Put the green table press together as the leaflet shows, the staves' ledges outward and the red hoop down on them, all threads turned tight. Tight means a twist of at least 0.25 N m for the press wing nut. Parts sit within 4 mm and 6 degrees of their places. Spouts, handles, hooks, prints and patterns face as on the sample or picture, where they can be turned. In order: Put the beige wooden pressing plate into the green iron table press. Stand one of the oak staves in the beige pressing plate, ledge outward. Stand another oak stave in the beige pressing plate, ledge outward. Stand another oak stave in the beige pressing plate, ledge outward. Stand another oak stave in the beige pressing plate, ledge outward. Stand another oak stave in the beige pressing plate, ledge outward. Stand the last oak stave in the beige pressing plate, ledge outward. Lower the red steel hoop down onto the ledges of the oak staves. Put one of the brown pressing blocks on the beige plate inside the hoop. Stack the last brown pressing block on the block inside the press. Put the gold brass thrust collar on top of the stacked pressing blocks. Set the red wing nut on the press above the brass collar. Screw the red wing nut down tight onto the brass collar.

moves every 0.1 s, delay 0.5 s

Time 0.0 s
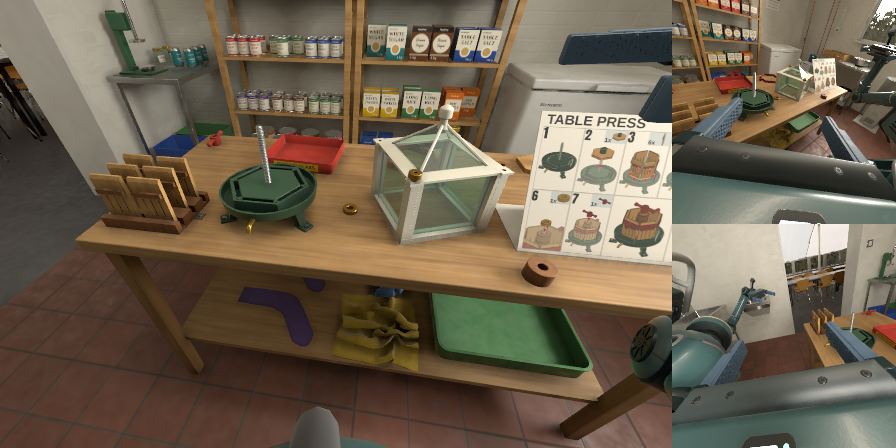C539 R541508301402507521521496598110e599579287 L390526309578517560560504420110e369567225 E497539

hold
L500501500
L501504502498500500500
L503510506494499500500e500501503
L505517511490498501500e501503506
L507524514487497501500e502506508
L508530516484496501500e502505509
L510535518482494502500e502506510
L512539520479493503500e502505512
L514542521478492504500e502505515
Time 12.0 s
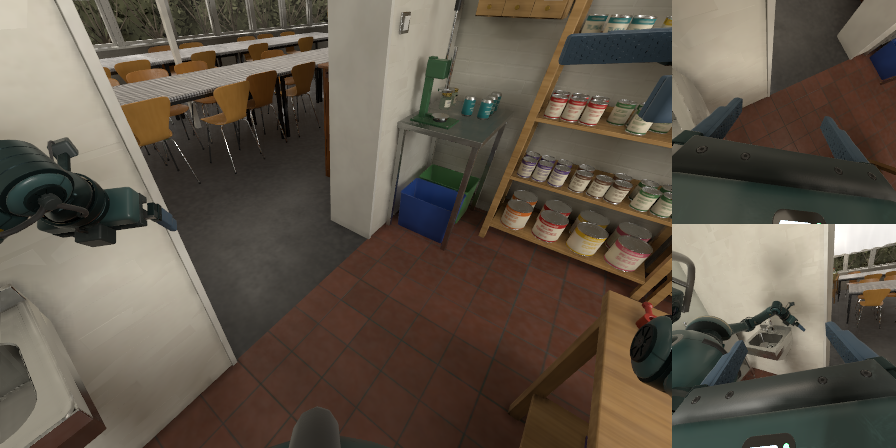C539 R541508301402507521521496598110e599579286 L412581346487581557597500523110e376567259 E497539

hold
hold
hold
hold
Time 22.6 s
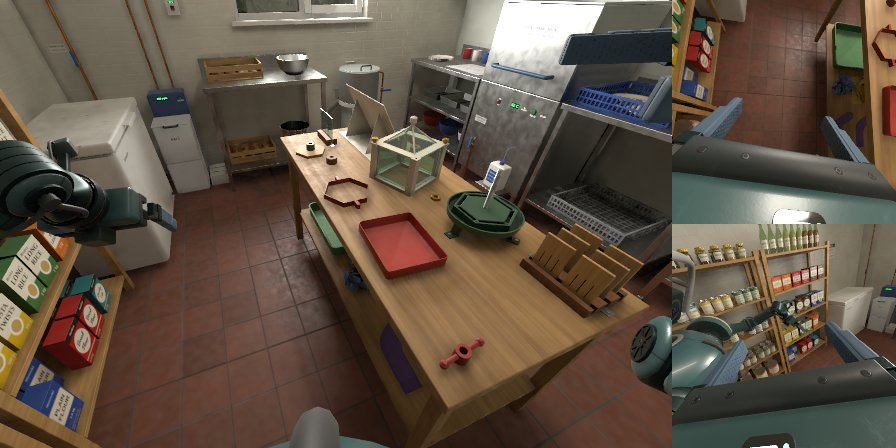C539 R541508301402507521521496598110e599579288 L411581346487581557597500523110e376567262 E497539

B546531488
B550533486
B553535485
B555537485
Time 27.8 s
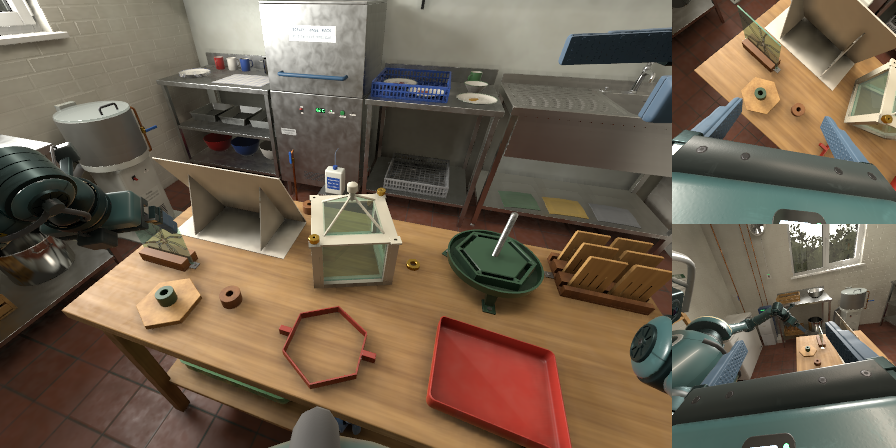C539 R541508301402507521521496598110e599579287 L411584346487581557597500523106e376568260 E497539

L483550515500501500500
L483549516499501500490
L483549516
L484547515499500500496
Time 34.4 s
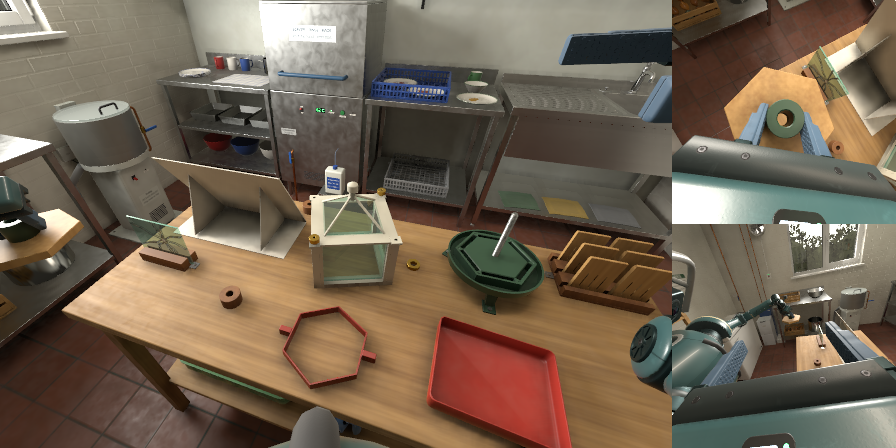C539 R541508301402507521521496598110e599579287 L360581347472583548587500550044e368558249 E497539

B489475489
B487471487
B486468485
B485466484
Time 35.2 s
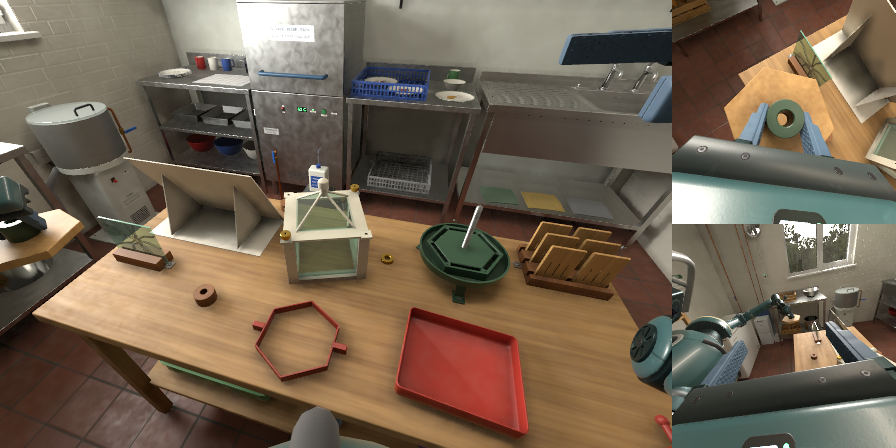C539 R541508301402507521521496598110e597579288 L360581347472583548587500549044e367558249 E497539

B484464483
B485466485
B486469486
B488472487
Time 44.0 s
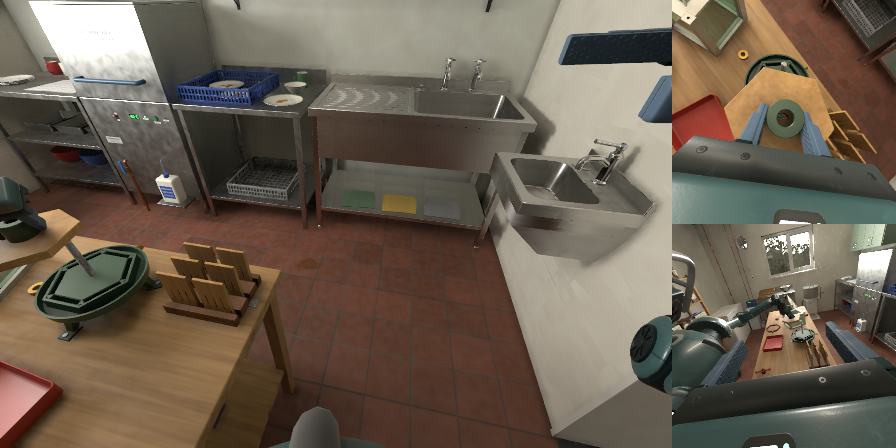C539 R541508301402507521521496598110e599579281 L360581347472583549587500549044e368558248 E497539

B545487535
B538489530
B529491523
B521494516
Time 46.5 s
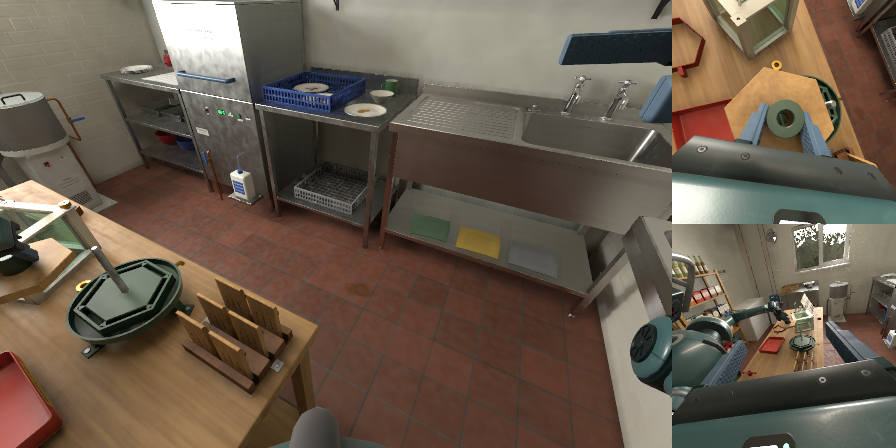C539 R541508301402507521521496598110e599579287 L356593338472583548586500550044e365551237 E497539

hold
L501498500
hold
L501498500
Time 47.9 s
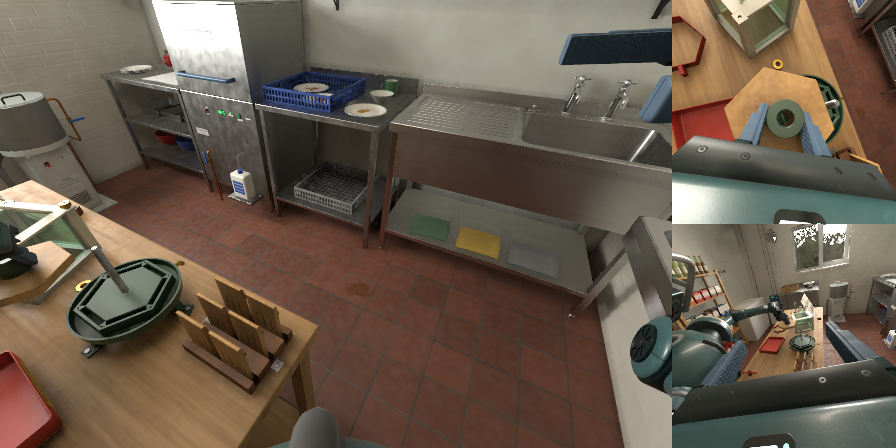C539 R541508301402507521521496598110e599579287 L356594338472583548586500550044e365550236 E497539

L520498530
L516498524
L510501514
L505504507
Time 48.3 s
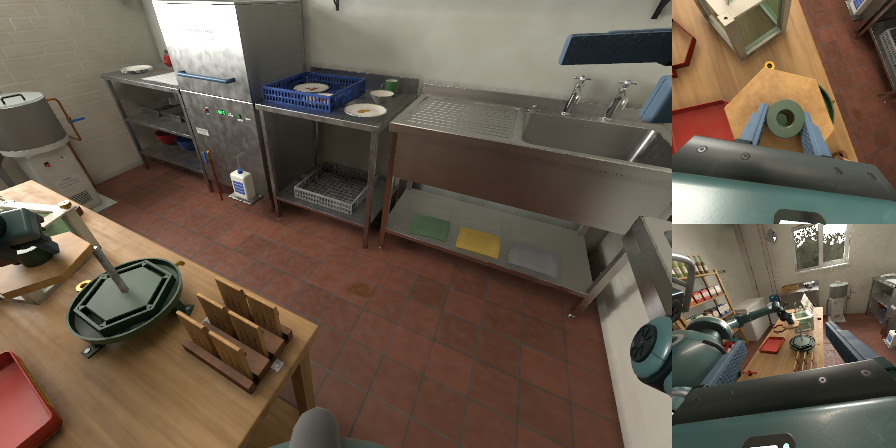C539 R541508301402507521521496598110e599579287 L362594346471583548586500551044e368560246 E497539

L502507502
L501508500
L500508499
L500510499
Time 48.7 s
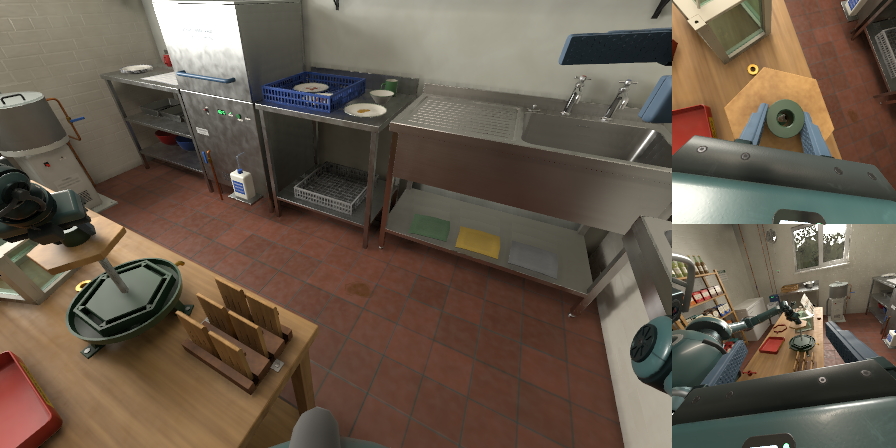C539 R541508301403507521521496598110e599579287 L370594359471583548586500551044e375567260 E497539

L500516499
L501523500
L501528500
L501531499
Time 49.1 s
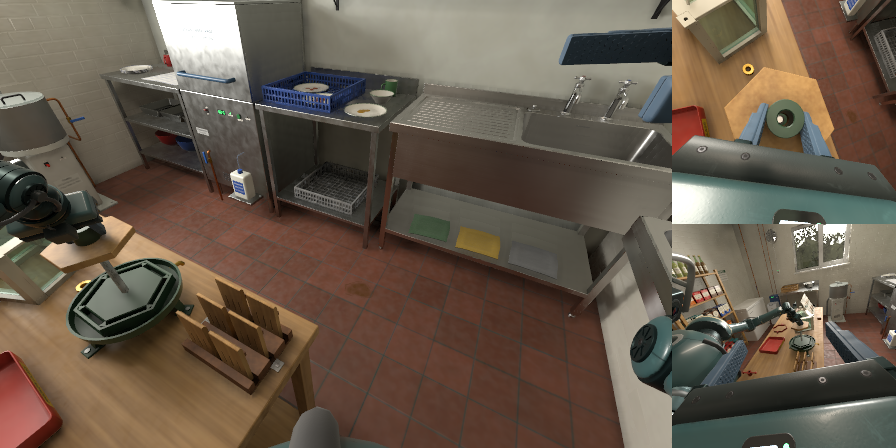C539 R541508301402507521521496598110e599579287 L371597361471583548586500551044e377568262 E497539

L500533499
L500533499
L500533500
L501531500
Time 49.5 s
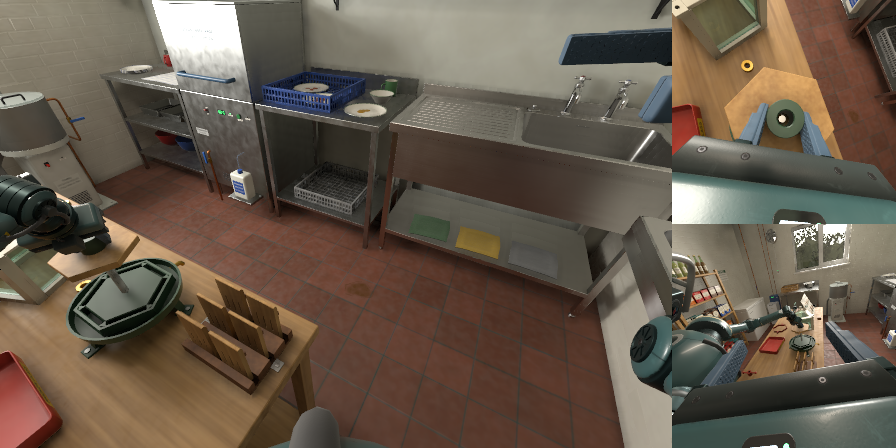C539 R541508301402507521521496598110e599579287 L371604361471583549586500551044e377570261 E497539

L501529499
L500524499
L500518499
L500511500
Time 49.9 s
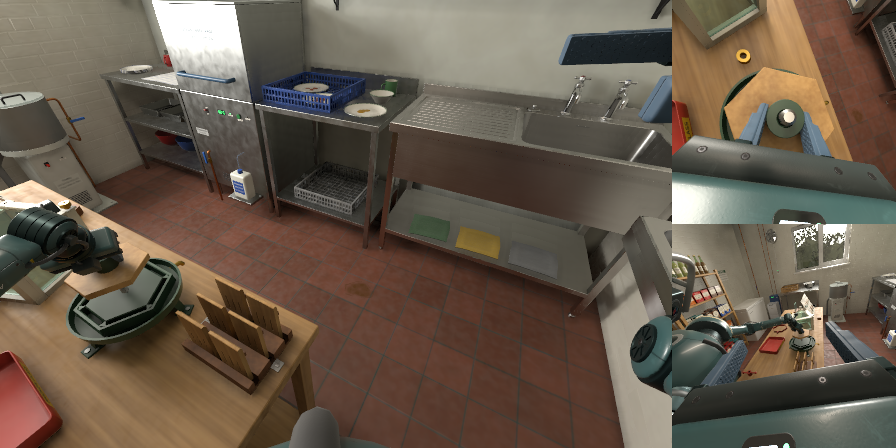C539 R541508301402507521521496598110e599579287 L371618361471583548586500551044e379575260 E497539

L501505500
hold
L501500499500500500500
hold
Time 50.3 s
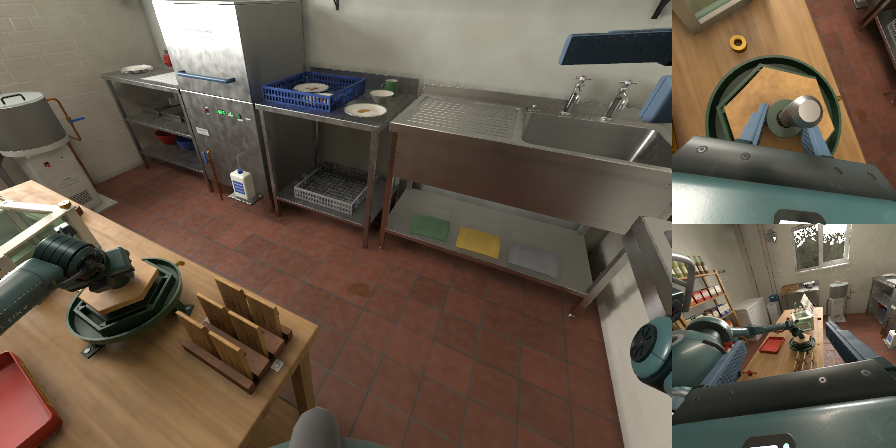C539 R541508301402507521521496598110e599579287 L371631361472583549586500551044e382579260 E497539

L500500500500500500516
hold
hold
L500501499
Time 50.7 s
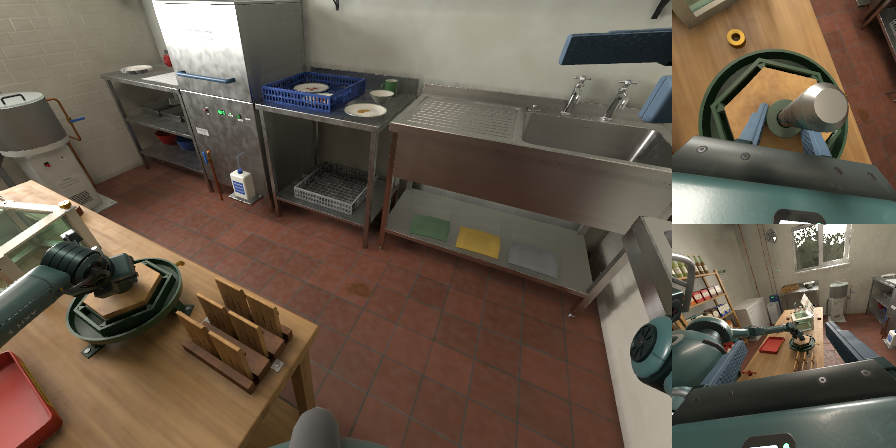C539 R541508301402507521521496598110e599579287 L371634361471583548586500551044e382580260 E497539

hold
hold
hold
hold
hold
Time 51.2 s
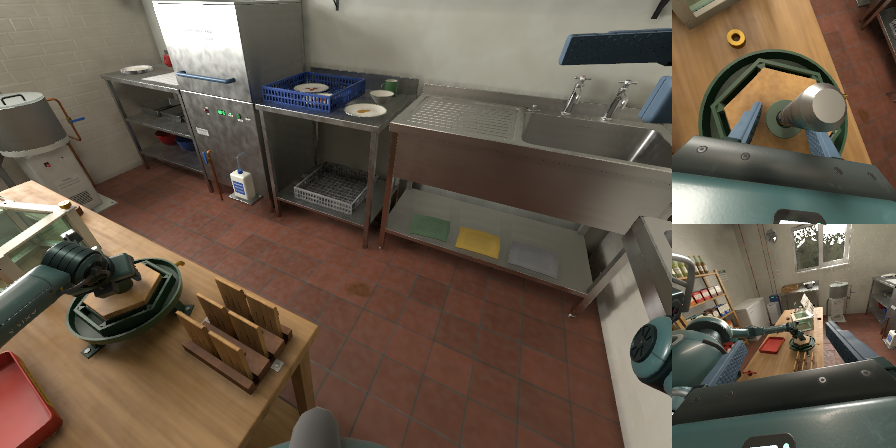C539 R541508301402507521521496598110e599579287 L371634361471583548586500551060e382580260 E497539

hold
L500501500
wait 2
L502494497
L505486492500500500504
L508474486
L514467483500499500500
L528468487500495499500
L542475494499491499497
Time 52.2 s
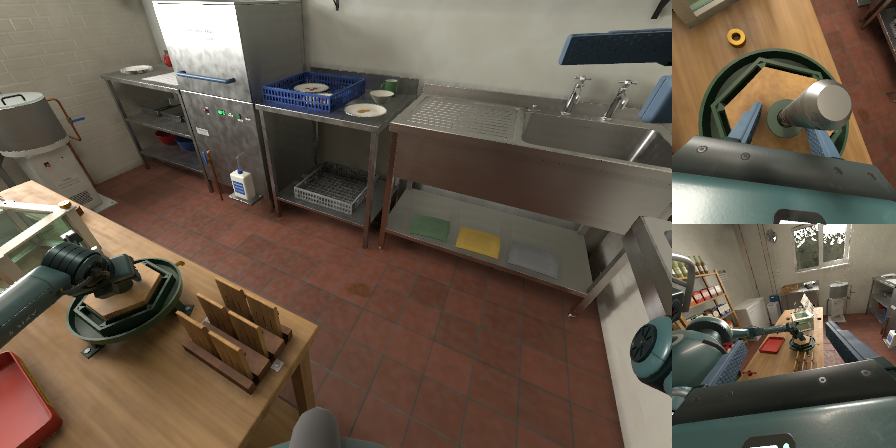C539 R541508301402507521521496598110e599579287 L371634361471583548586500551060e382580260 E497539

L550483500499489499500
L554488502498488499493
L555492502498487498500e526510532
L555493502499487498496e523500534
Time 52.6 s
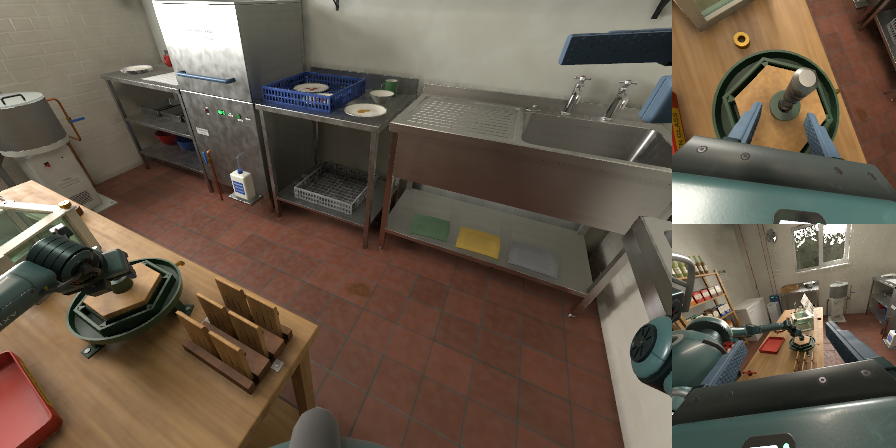C539 R541508301402507521521496598110e599579287 L374625356471583548586500551060e378577255 E497539

L554497501499488499500e521492535
L555499501499488499495e524489537
L555503502498487498500e528489537
L553506502498487498500e530488535
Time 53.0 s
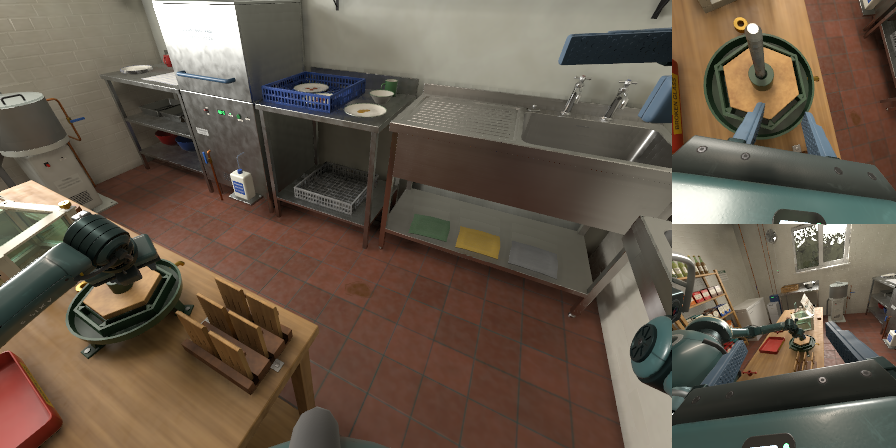C539 R541508301402507521521496598110e599579287 L394617354465584542577500563051e384580262 E497539

L543511501499489499500e527489529
L532514500499491499500e522492520
L518512500499494499500e513494512
L508507500500497499497e505494506
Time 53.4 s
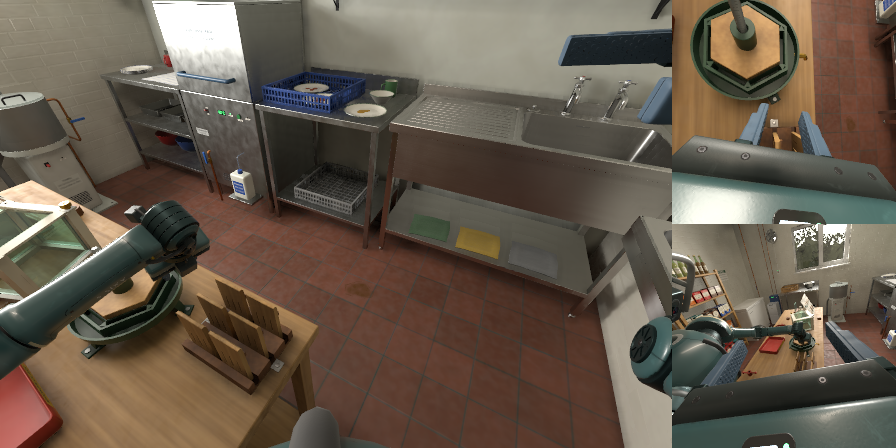C539 R541509301402507521521496598110e599580287 L417616355460585534564499577042e394579277 E497539

L502503500500499499497e500496502
Le499495502
hold
L500501500500500500500
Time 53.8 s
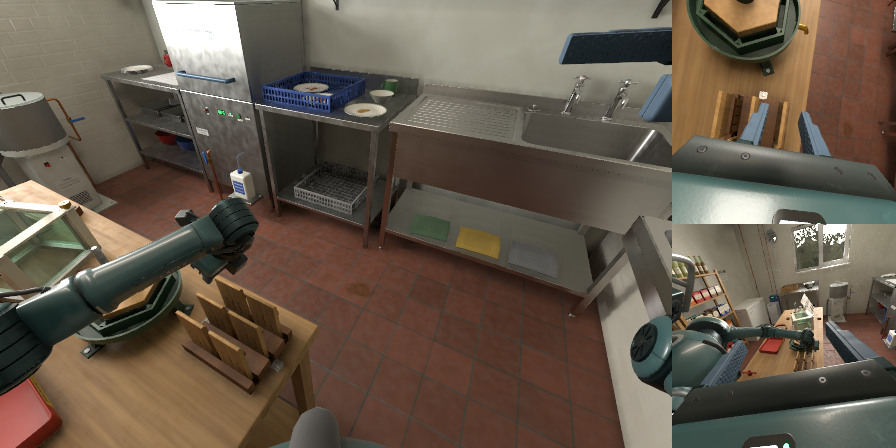C539 R541508301402507521521496598110e599579287 L435619355456586526551500586042e405574289 E497539

L500501500
hold
L500501500
L499507500e498496501
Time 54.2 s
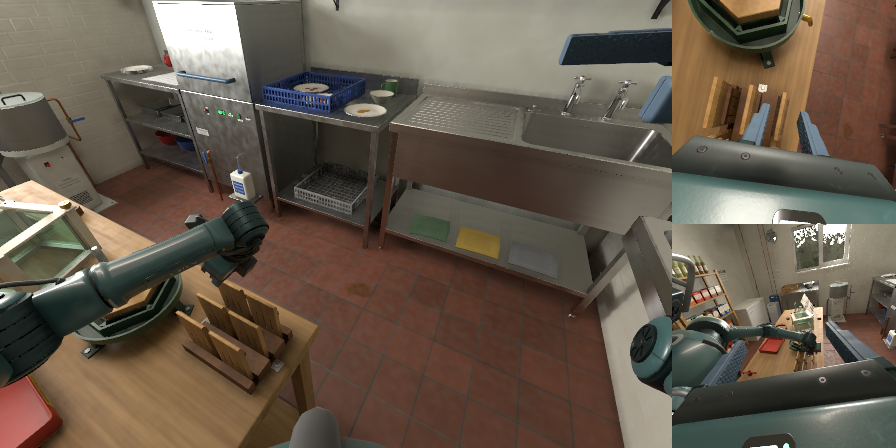C539 R541508301402507521521496598110e599579287 L437621355456587524548500588039e406572291 E497539

L498514500500500500492e498496501
L498519500
L499521499500500500488
L500520499
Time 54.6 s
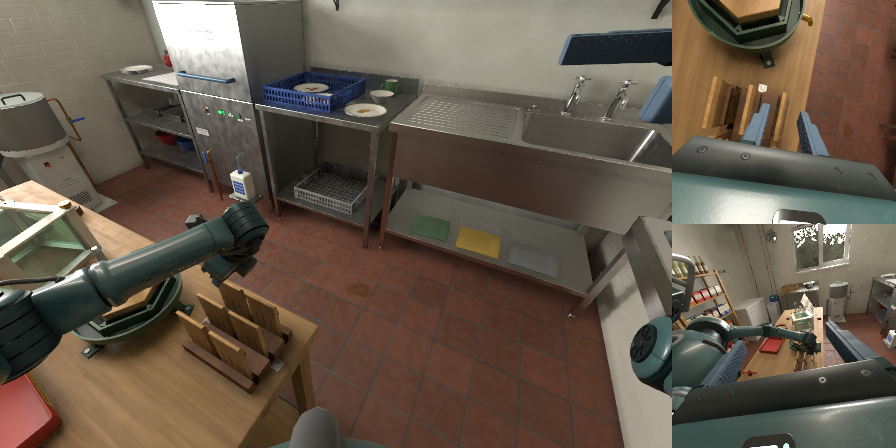C539 R541508301402507521521496598110e599579287 L437622355456587524548500588039e406572291 E497539

L500516500
L500509501
hold
hold
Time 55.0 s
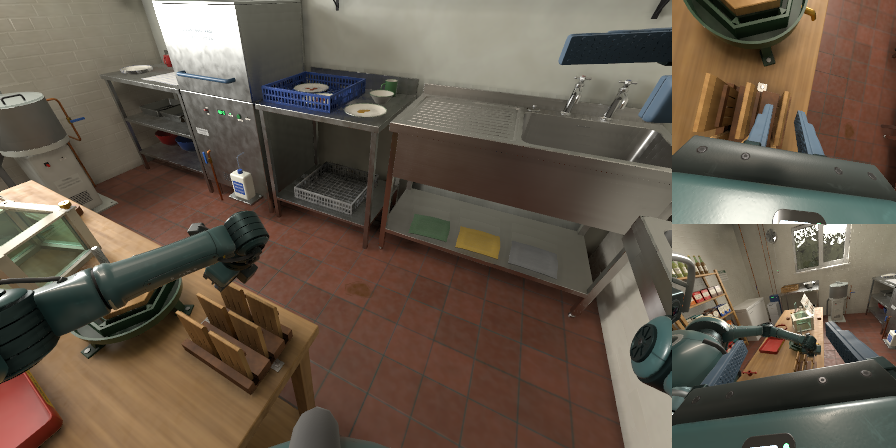C539 R541508301402507521521496598110e599579287 L436628355456587524548500588027e406572291 E497539

L500500499500500500475
hold
hold
hold
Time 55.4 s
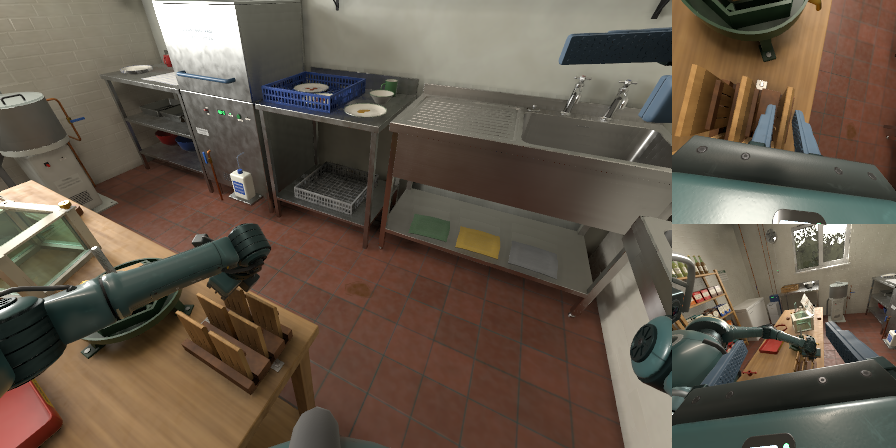C539 R541508301402507521521496598110e599579287 L436633355456586524548500588025e407574291 E497539

hold
hold
hold
hold
L500493500
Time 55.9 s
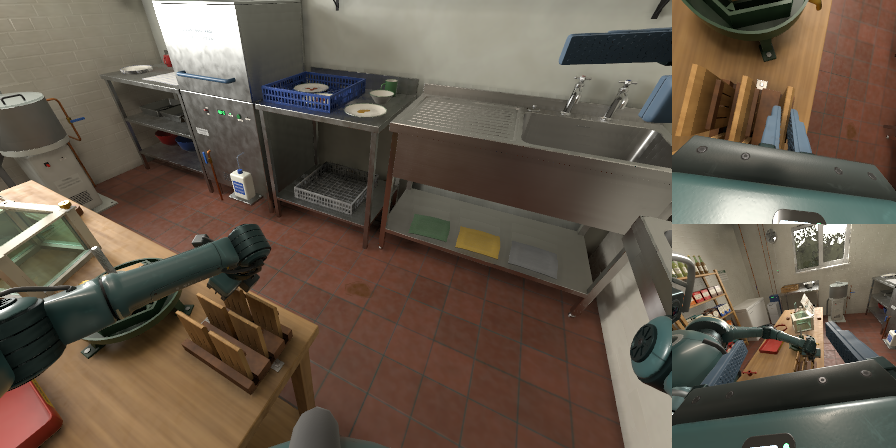C539 R541508301402507521521496598110e599579287 L436633355456586524548500588010e407574291 E497539

L500484501
L500471504500502500500
L498464508500505500500
L495468516500511500500
L493476522500516500500
L493481524500519500500
L492482522500519500500
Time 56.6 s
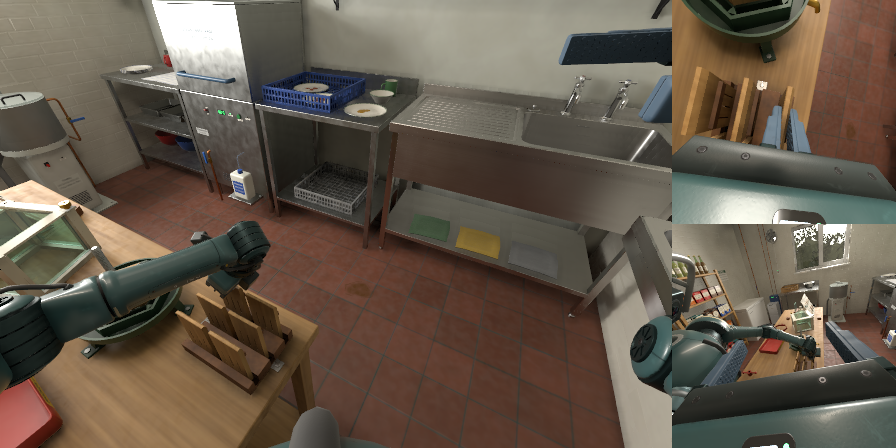C539 R541508301402507521521496598110e599579287 L436630355456587524548500588009e406573291 E497539

L491483520500519500500
L491484518501519500500
L491486515501519500500
L490486512500519500500
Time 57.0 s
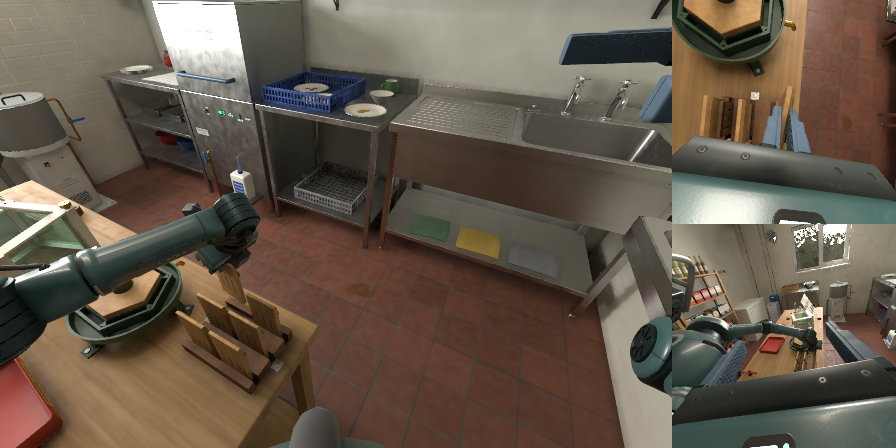C539 R541508301402507521521496598110e599579287 L435618361460587530560500580009e403567292 E497539

L489487509500519500500
L489488506500519500500
L488489503500519500500
L487490500500519500500
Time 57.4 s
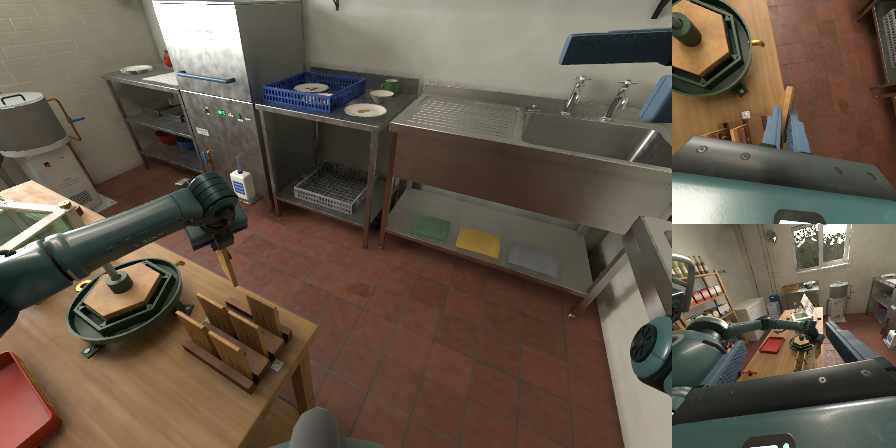C539 R541508301402507521521496598110e599579287 L431611370470587540580500560009e399562291 E497539

L487492496501519500500
L486494492501519500500
L484495488500519500500
L483496484500519500500
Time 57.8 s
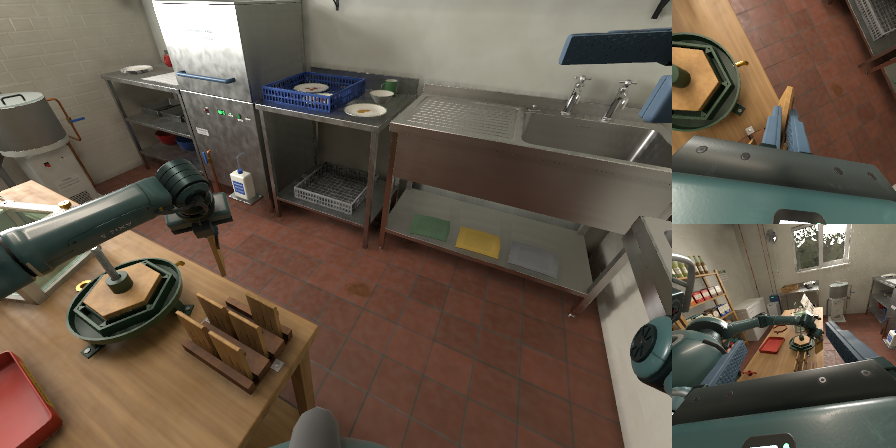C539 R541508301402507521521496598110e599579287 L427605374482587547594500535009e393558288 E497539

L483498480500519500500
L482500477499520501500e480491473
L481500476499520501500
L480501476500519500500
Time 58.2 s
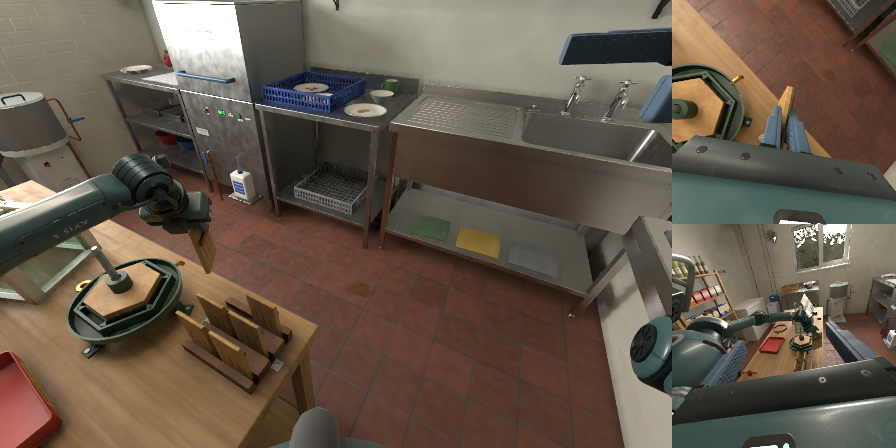C539 R541508301402507521521496598110e599579287 L421602372496586550600500508009e385556281 E497539

L479503477500519500500
L478503478500519500500
L477503479500519500500
L477503480500519500500
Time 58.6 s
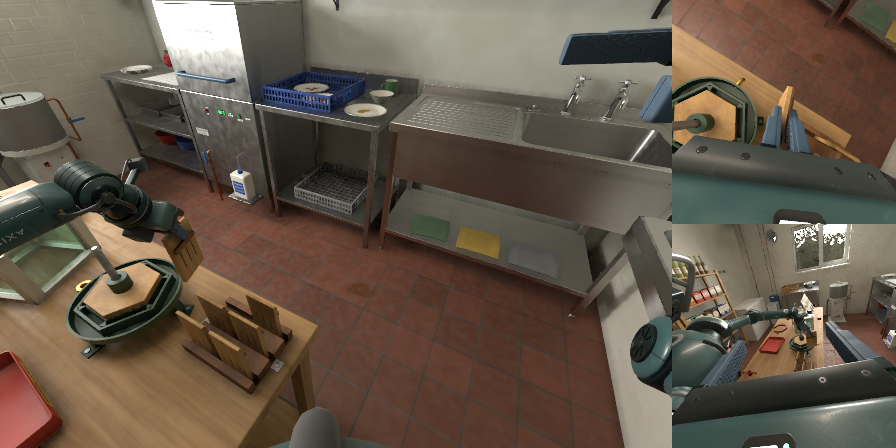C539 R541508301402507521521496598110e599579287 L414601365510586549598500480009e376554270 E497539

L477505481500520500500
L476506482500520501500
L475507484500519501500
L475508486500518500500
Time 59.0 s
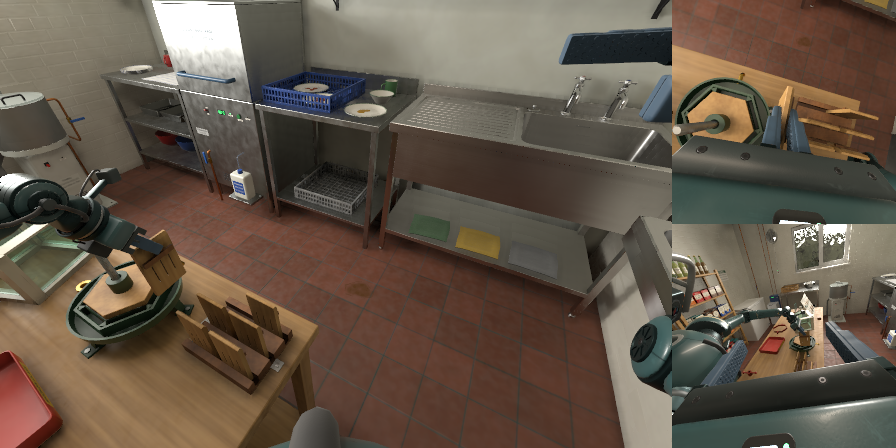C539 R541508301402507521521496598110e599579287 L405602355523587544589500454009e370551259 E497539

L478507489500516500500
L483506492500512501500
L490504496500508501500
L494502498500505500500
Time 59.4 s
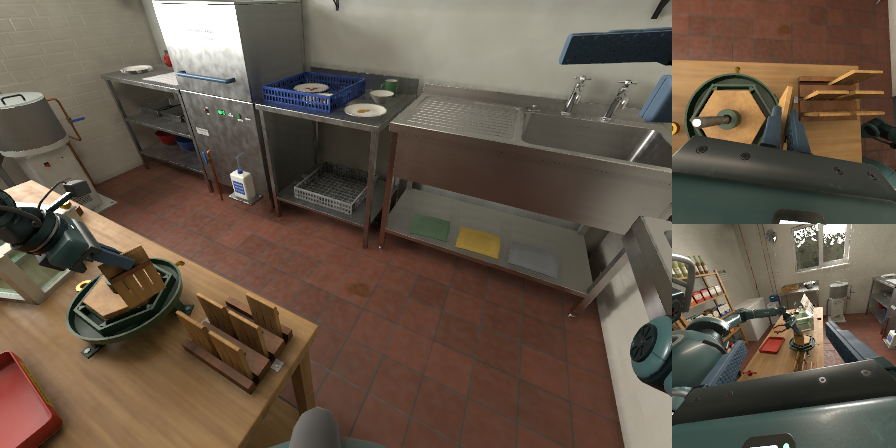C539 R541508301402507521521496598110e599579287 L396603347535586536573500431009e368550253 E497539

L497501499
L498501499
hold
hold
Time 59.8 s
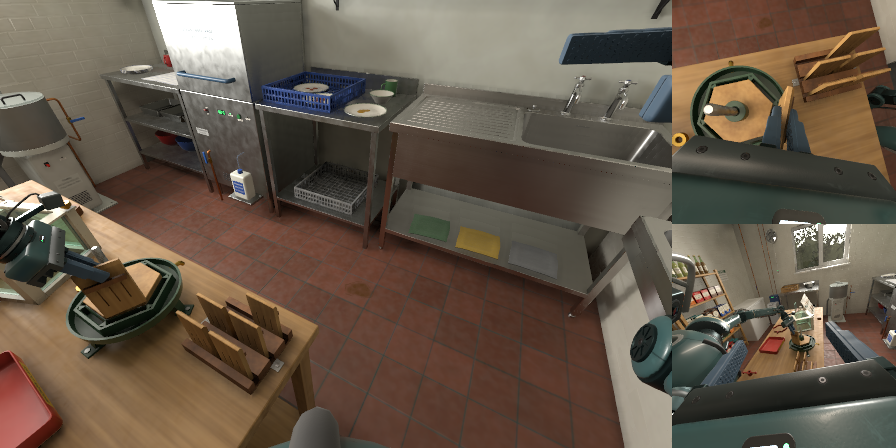C539 R541508301402507521521496598110e599579287 L386606342542586528556500417009e368551252 E497539

hold
L497503503
L494508505
L495513505
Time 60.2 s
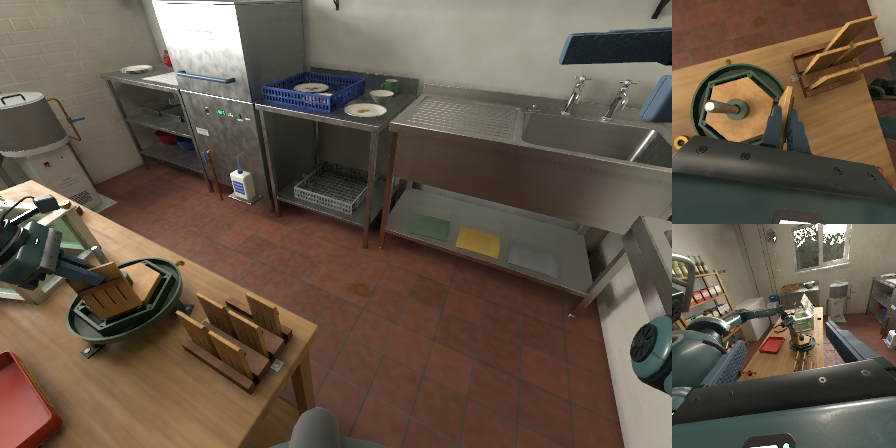C539 R541508301402507521521496598110e599579287 L385607341543586526552500415009e368551253 E497539

L497516504
L498516502499500500500
L499515501
L500514500
L500513500
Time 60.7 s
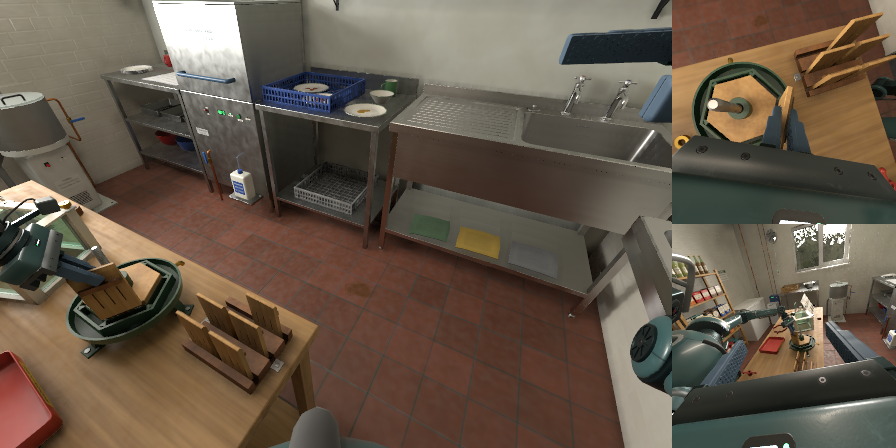C539 R541508301402507521521496598110e599579287 L383609342543586526552500415009e369552254 E497539

L500512500
L500510500
L500506500
hold
